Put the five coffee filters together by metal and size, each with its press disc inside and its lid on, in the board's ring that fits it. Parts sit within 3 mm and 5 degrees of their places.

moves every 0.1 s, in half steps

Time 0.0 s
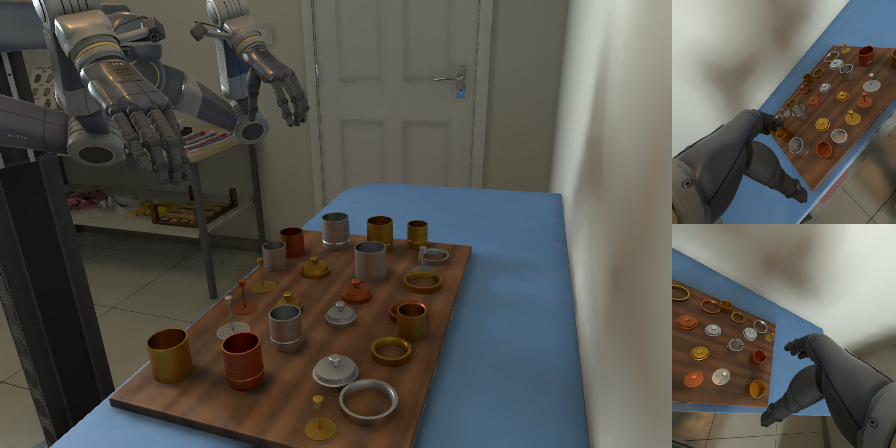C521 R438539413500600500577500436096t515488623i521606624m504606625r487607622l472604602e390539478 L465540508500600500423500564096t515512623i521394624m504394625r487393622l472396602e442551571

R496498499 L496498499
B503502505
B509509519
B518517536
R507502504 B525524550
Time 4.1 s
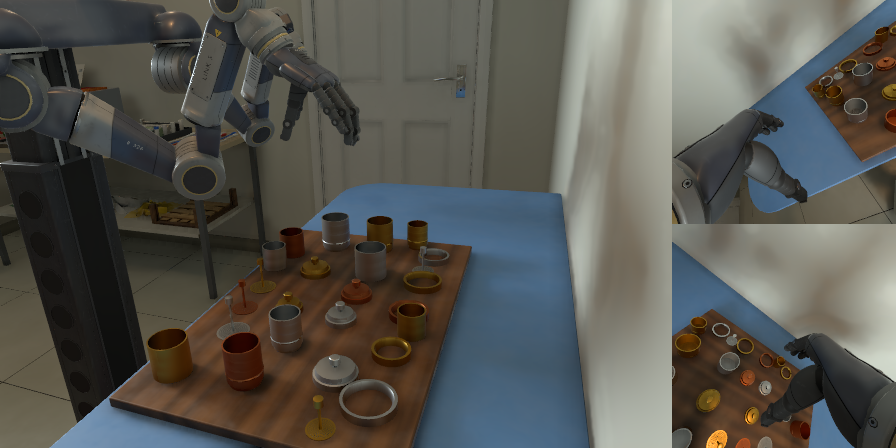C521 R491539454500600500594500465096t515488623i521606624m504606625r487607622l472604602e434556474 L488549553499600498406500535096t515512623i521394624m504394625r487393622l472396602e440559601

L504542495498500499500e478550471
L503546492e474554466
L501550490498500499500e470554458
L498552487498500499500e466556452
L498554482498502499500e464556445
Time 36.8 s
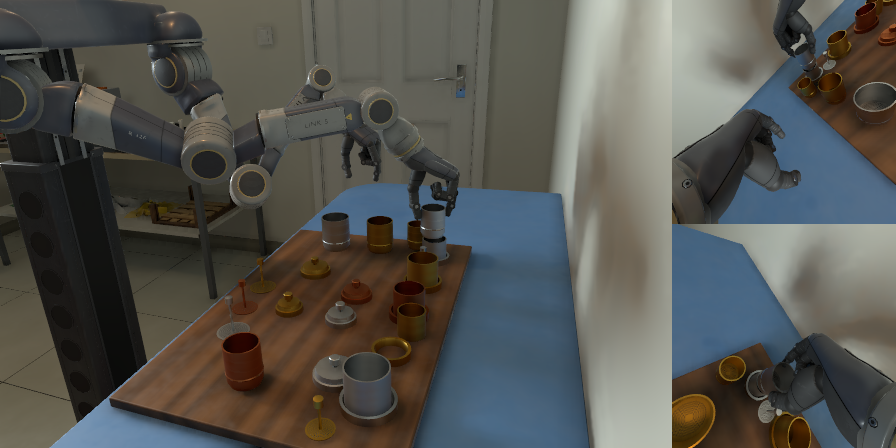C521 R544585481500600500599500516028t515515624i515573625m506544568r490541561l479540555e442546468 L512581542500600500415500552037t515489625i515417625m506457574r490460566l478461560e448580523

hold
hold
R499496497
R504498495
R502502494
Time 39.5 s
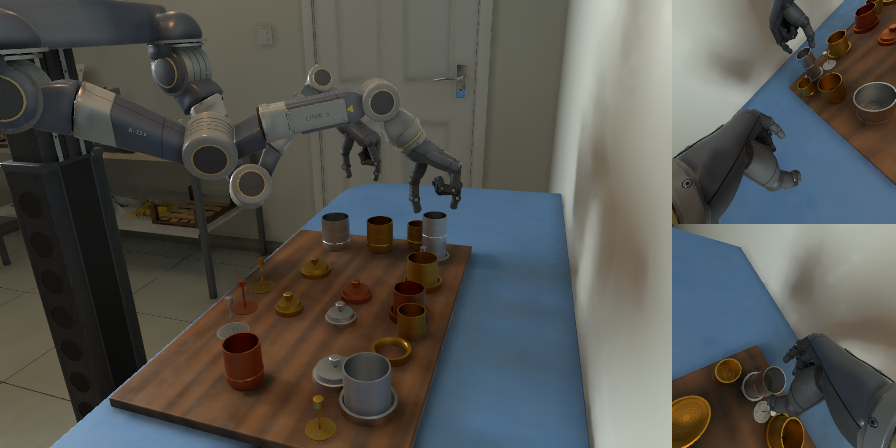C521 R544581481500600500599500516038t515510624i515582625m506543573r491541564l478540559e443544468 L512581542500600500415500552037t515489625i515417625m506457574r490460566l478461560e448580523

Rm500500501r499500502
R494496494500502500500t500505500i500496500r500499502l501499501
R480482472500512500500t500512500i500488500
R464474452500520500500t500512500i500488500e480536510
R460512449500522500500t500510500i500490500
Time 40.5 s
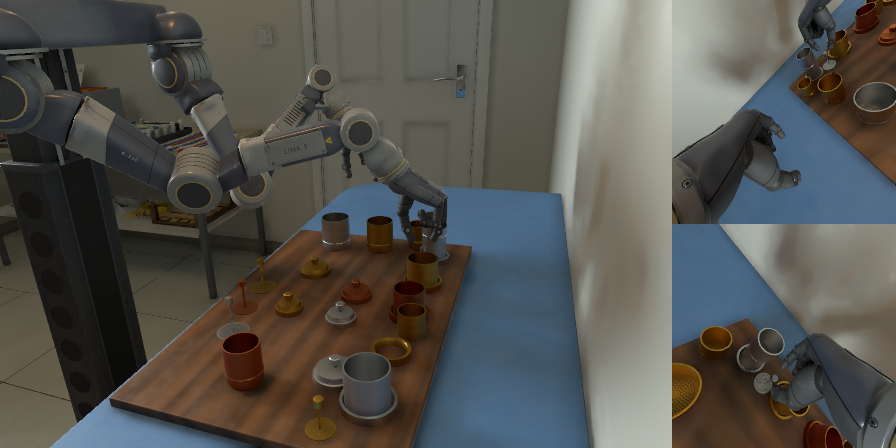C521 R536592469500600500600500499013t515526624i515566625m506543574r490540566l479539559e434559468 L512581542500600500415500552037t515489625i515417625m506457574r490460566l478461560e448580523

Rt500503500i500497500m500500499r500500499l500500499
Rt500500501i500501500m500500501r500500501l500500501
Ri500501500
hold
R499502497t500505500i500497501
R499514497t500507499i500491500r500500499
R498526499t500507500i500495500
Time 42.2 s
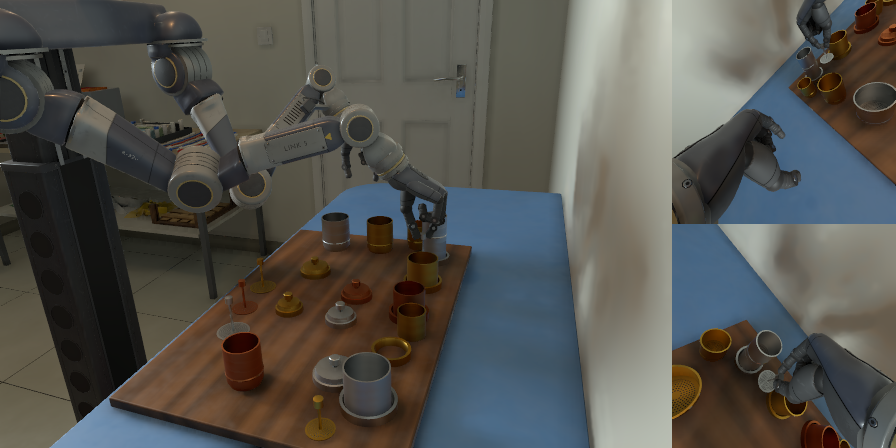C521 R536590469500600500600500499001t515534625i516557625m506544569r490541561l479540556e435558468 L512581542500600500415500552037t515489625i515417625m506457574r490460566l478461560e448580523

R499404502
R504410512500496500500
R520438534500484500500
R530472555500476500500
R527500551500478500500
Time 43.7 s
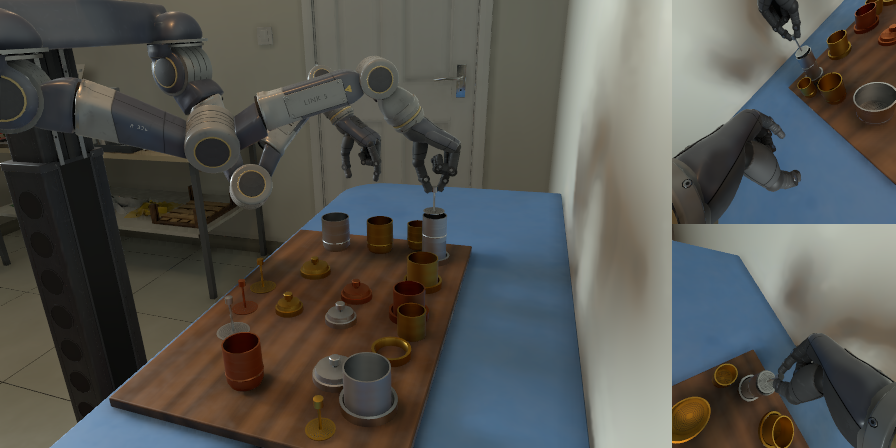C521 R544572481500600500599500516001t516535624i516557625m506544568r490541561l478540555e443542468 L512581542500600500415500552037t515489625i515417625m506457574r490460566l478461560e448580523

R497510497
R496516499
R496542499
R496564501
R496552499
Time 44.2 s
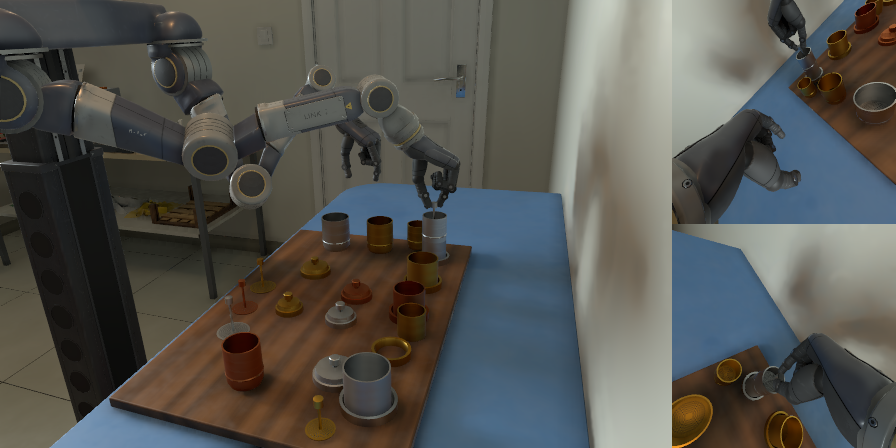C521 R544581481500600500599500516001t516535624i516557625m506544568r490541561l478540555e442546468 L512581542500600500415500552037t515489625i515417625m506457574r490460566l478461560e448580523

R498526499
R498506499
hold
hold
Rt500502500i500498500
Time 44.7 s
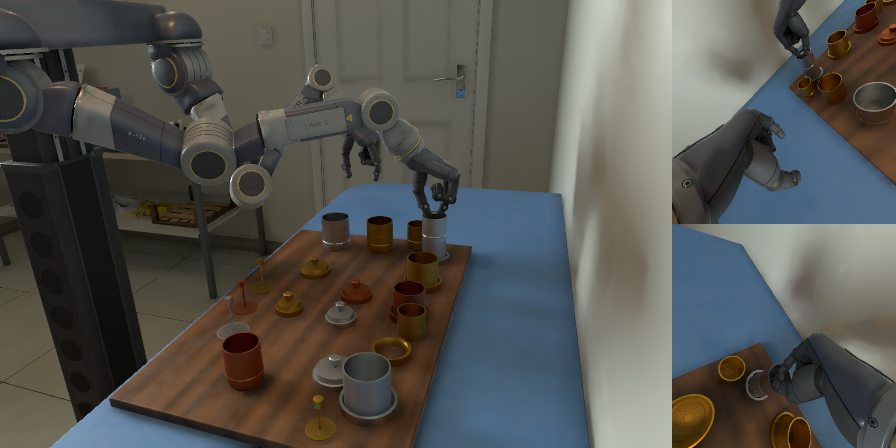C521 R544585481500600500599500516001t516535624i516557625m506544568r490541561l478540555e442547467 L512581542500600500415500552037t515489625i515417625m506457574r490460566l478461560e448580523

R496496499t501500500i500499500
Rt500499500i500501500
R496496499t500498500i500502500
R496496499
R496490499
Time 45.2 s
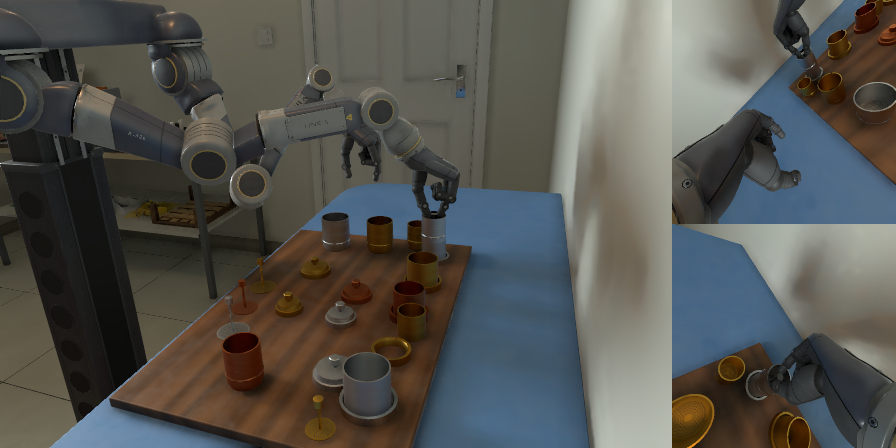C521 R544584481500600500599500516004t516533624i516559626m506544568r490541561l478540555e442547467 L512581542500600500415500552037t515489625i515417625m506457574r490460566l478461560e448580523

R491472501e501490509
R486460504i500502500m500500501r500500501e502490513
R489470502500498500500m500500502r500500502l500500502e502492507
Rt499499500i499502500m500500502r500499503
Rm500500502r500499503
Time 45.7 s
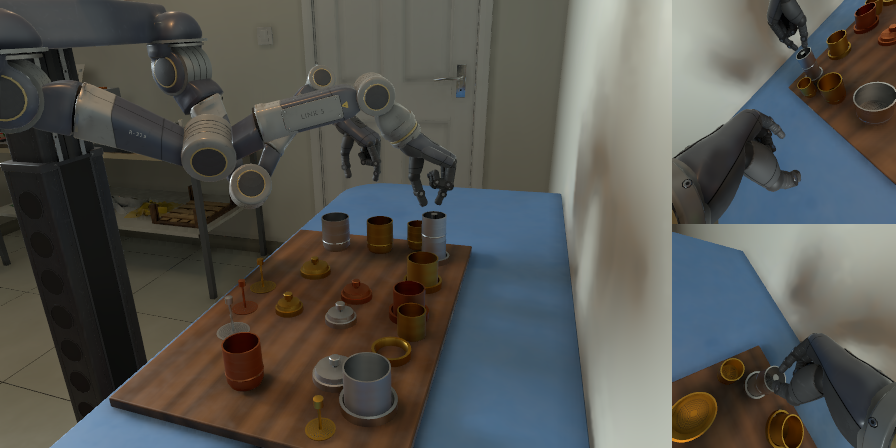C521 R542579482500600500599500516006t515532624i516561626m507544570r491540563l478540557e441546470 L512581542500600500415500552037t515489625i515417625m506457574r490460566l478461560e447580523

Rm500500502l500500501
R491496501t500496500i500504500m500500502r500500502l501499502
R464484513500498500500t500488500i500512500m500500502
R433478528500494500500t500481500i500520500m500500502
R418488536500492500500t500476500i500524500
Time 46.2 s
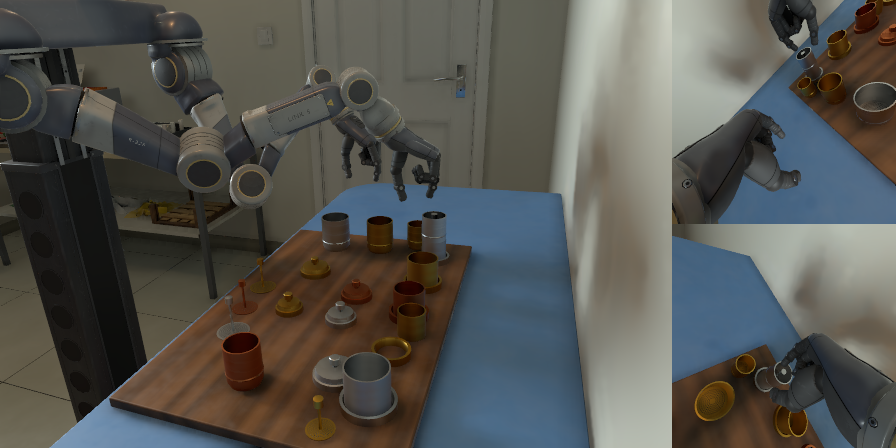C521 R535576485500600500598500518023t515520625i515574626m507543573r491540566l479539559e437552473 L512581542500600500415500552037t515489625i515417625m506457574r490460566l478461560e447580523

R414500536500490500500l500500501
R414512536499490502500
R416518537499492502500
R416520537499492502500
R414522536500492500500e443546512
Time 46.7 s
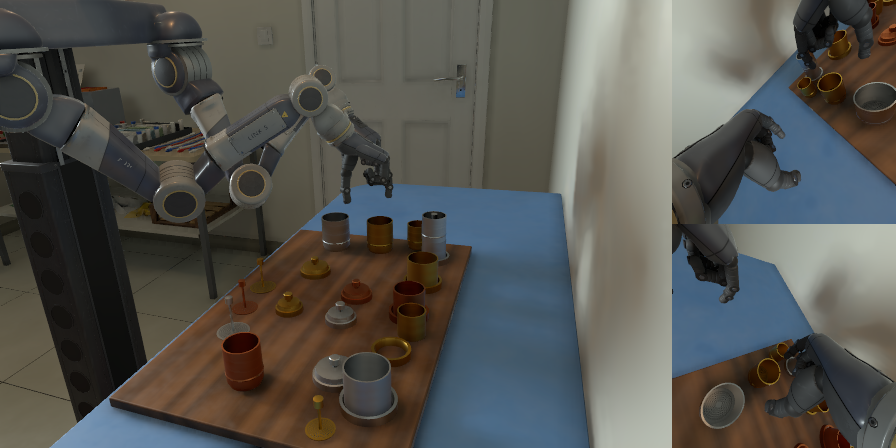C521 R510580496501600500596499527049t515503624i515590626m507543574r491540566l479539560e422567478 L512581542500600500415500552037t515489625i515417625m506457574r490460566l478461560e447580523

R416524535500492500500e441544507
R421528532501492503500e446538498
R441530524501492503500e458530494
R464528513
R484516505
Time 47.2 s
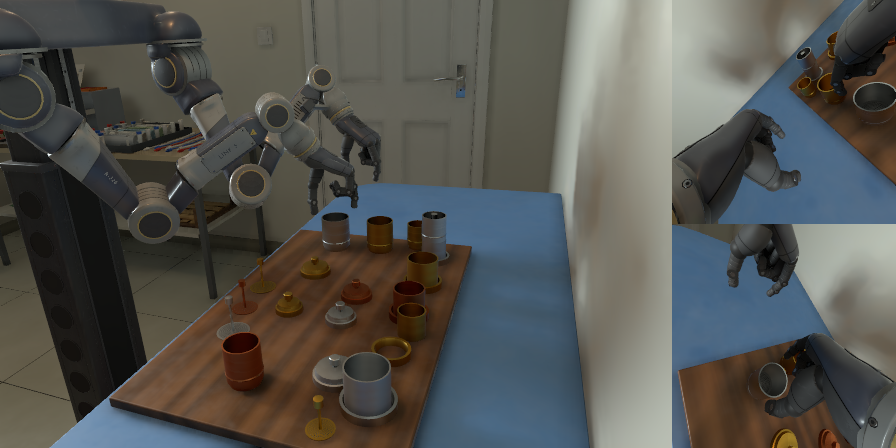C521 R495587503500600500595500532049t515503624i515590626m507543574r491540566l479539560e408577478 L512581542500600500415500552037t515489625i515417625m506457574r490460566l478461560e448580523

hold
hold
R495500502t500504500i500497500
R492506506t500512500i500489500
R492522504t500512500
R496536501t499500500i500499500
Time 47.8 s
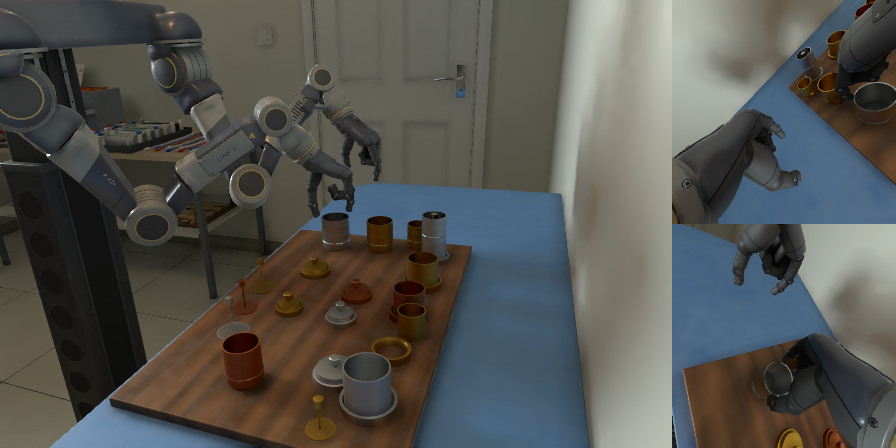C521 R494590504500600500595500532035t515512624i515581626m507543574r491540566l479539560e406579477 L512581542500600500415500552037t515489625i515417625m506457574r490460566l478461560e448580523

R496534499t500504500i500497500m500500499r499501499l500500499
R496526499i500494500m500500497r500500497l500500497
Rr500500497
Rm500500497r500500497l500500497
Rt500505499m500500497
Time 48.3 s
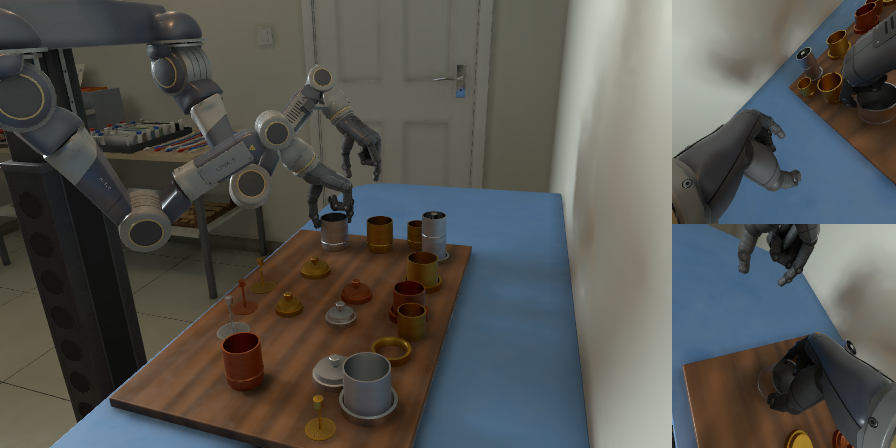C521 R494595504500600500595500532035t515512625i515581626m507544571r490540562l479540557e404580476 L512581542500600500415500552037t515489625i515417625m506457574r490460566l478461560e448580523

R499496496r500501498l500501498
R499480483
R501462466500502500500
R502458437500506500500
R506464409500508500500t500505500i500495499m500500499
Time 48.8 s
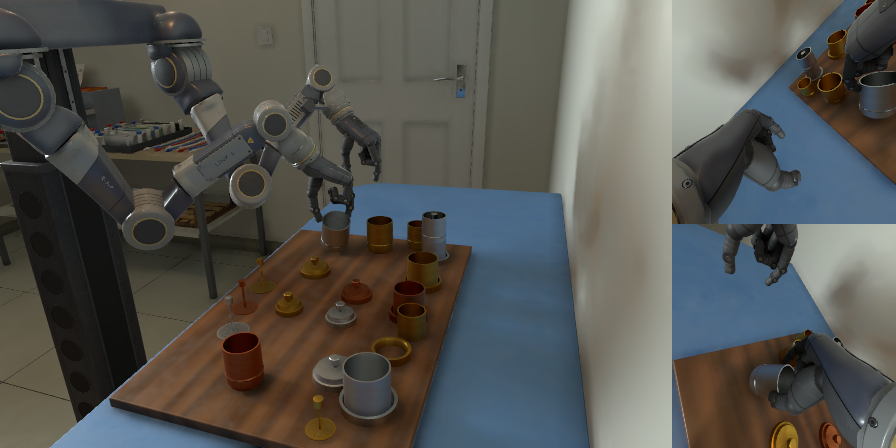C521 R495589496500600500595500530029t515516624i515578626m507544569r490541561l478541555e407579475 L512581542500600500415500552037t515489625i515417625m506457574r490460566l478461560e448580523

R506472396500508500500t500505500i500495499
R506478394500508500500t500499501i500501500m500500506r500499505l501499505
R506484394500508500500i500502501e521496482
R506488413498506499500i500502500l500499503e519494487
R502494458l500500501
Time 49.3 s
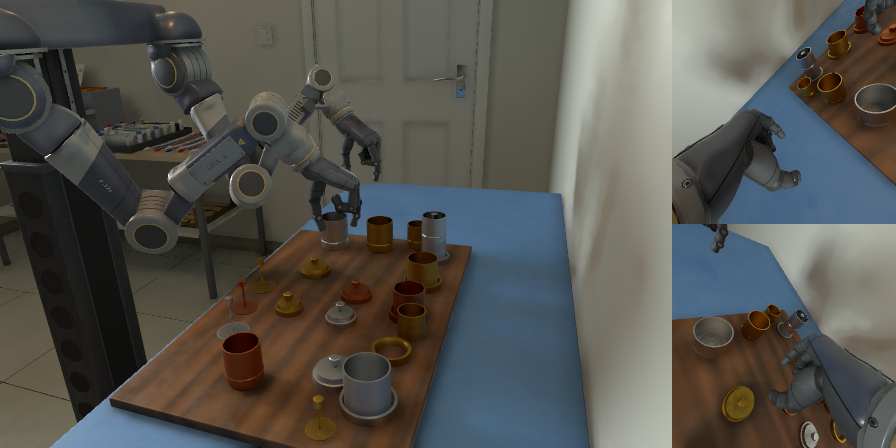C521 R497584471500600500597500524028t515517625i515577626m507543574r490540565l479539559e412579470 L512581542500600500415500552037t515489625i515417625m506457574r490460566l478461560e448580523

hold
hold
R497488516500498500500t500495500i500506501 L502486511
R495482532t500486500i500514501 L508474526
R493488559500496500500i500513500 L516478548
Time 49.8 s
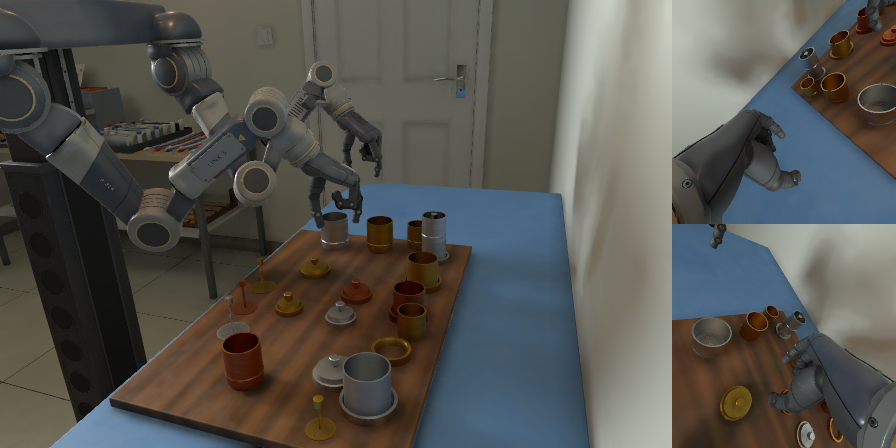C521 R497581471500600500597500524038t515511625i515584626m507544574r490540566l479539559e413578471 L513578544500600500415500552037t515489625i515417625m506457574r490460566l478461560e451578524

R492498580500494500500 L522492565
R491502588500494500500 L521510558
R491506590500494500500 L512524540
R491512588501492498500 L504518518
R490516579501492498500
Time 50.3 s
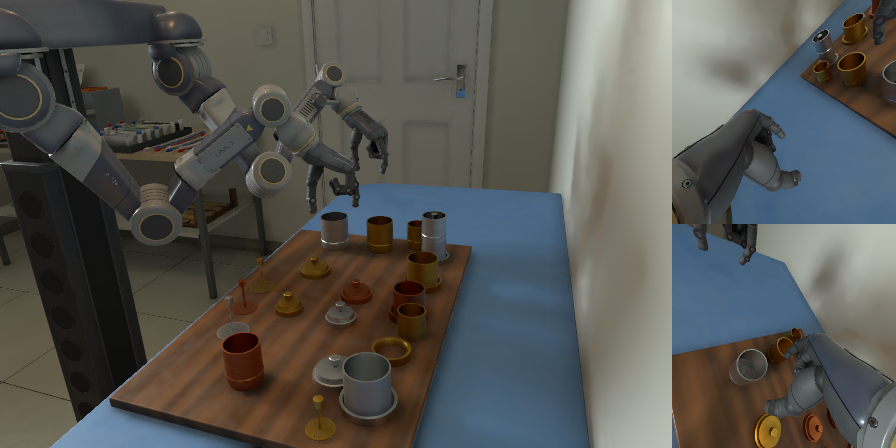C521 R495583495500600500595500530050t515502625i515591625m507544574r490540566l479539559e410577476 L518581557500600500415500552037t515489625i515417625m506457574r490460566l478461560e457576530

R491520556 L497498497501498498500
R495524534502498501500
R497516516 L498498499
hold
hold
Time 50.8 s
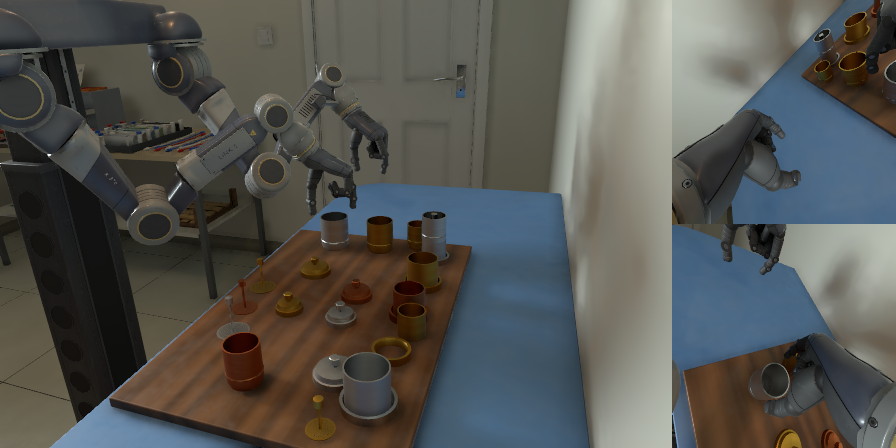C521 R494587504500600500595500533050t515502625i515591625m507544574r490540566l479539560e408578477 L518581557500600500414500551037t515489625i515417625m506457574r490460566l478461560e457576529

hold
R497522497t500507500i500492500e489506501 Lt500492500i500508500
R499542497t500511500i500488500 Lt500489500i500512500
R498538499t500510500i500488500 Lt500489500i500512500
R498522499t500508500i500495500 Lt500490500i500506500
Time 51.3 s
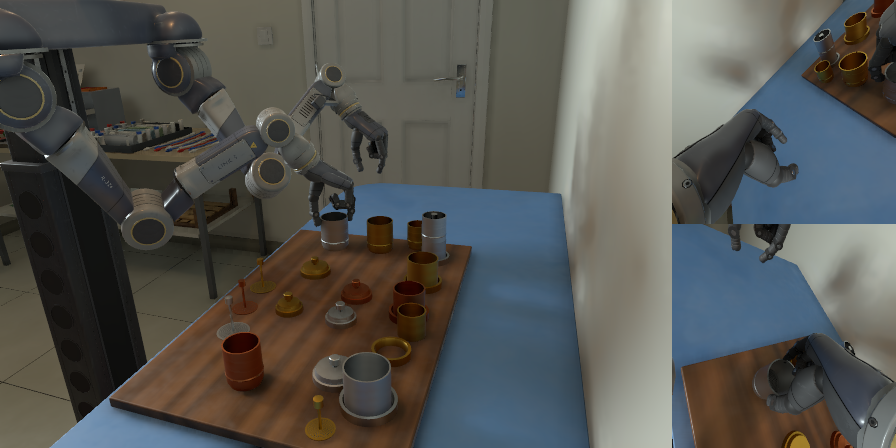C521 R494594504500600500595500533037t515511625i515581626m507544574r490540566l479539560e405580476 L518581557500600500414500551020t515478625i515429626m506457574r490460566l478461560e457576529

Rt500500499i500498500 Lt500497500i500505500
R498502499t500502500i501496500m500500497r500501498l500500498 Lt500496500
Rt500503500i501494500r500500497 Lt500497499i500506499m500500499r500500499l500500499
R497496497t500505500m500500497l500500497 Lt500498500i500501500m500500501r500500501l501500500
R499478485m500500497r500500497
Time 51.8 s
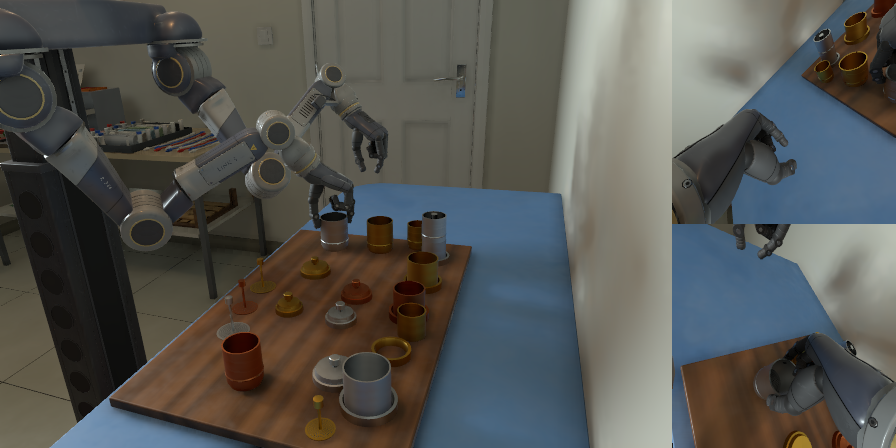C521 R494595504499600500595501533036t515510625i516580626m507544571r491540563l479540557e405580476 L518581557500600500414500551013t515473624i515434625m506457574r490460566l479461559e457576529

R501462466501502498500m500500497l500501498 Li500499500r500500501
R502458437501506498500r499501498
R504464408500508500500 L498496495
R506470396500508500500 L494484481502502501500
R507478393500508500500 L492476461502504501500
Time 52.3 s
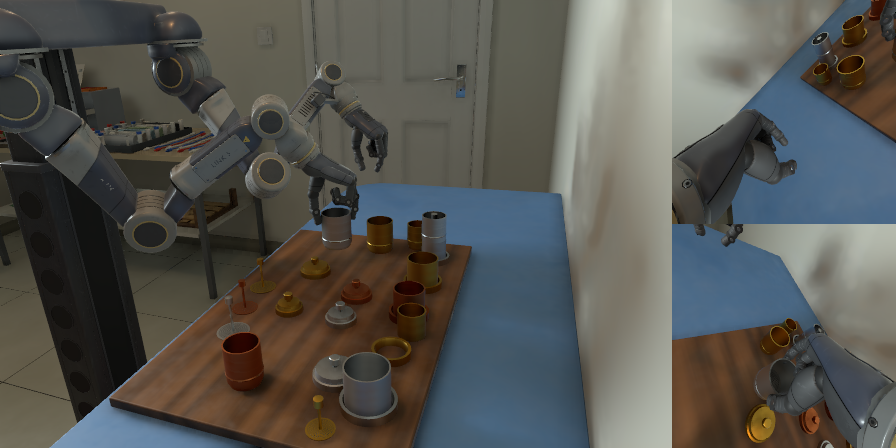C521 R496585482501600500596499527036t515511625i516580626m507544568r490541560l478541555e409580472 L517579554500600500415500552013t515473625i515433625m506457575r490460566l479461560e457576529

R507482393500508500500 L486482434500504500500
R507484393500508500500e525492483 L482492411500506500500e467510459
R505486392500508500500 L481500401500508500500
R505488392498510499500 L482504399500508500500
R506488394498510499500 L482508399500508500500
